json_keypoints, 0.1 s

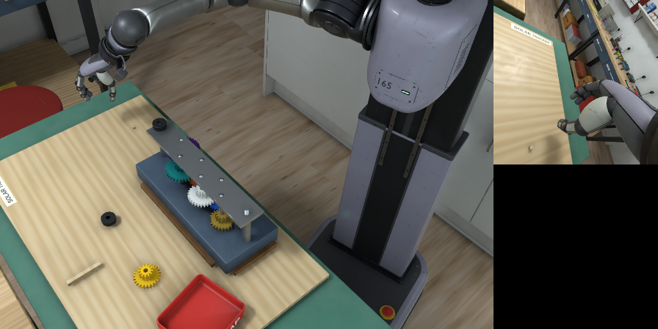R 409 -562 980, 0 1 -100, 47 -88 0, 40, tips 13 13 104, 20 66 105, 5 66 105, -8 34 55. Base. Camera 929 239 1730, -54 -40 -74, -60 80 1
{"arm": {"points": [408.8, -562.8, 1100.3, 394.6, -535.5, 980.4, 423.3, -588.7, 980.2], "thumb": [12.8, 12.8, 104.2], "index": [19.8, 65.6, 105.0], "middle": [4.9, 66.1, 105.1], "ring": [-8.2, 33.8, 55.4]}, "base": [0.0, 0.0, 0.000]}

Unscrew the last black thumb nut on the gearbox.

{"arm": {"points": [409.3, -502.4, 1125.8, 405.0, -472.0, 1006.0, 413.5, -531.6, 1005.7], "thumb": [12.7, 13.1, 104.2], "index": [19.8, 65.9, 105.0], "middle": [4.9, 66.4, 105.0], "ring": [-8.1, 33.7, 55.0]}}
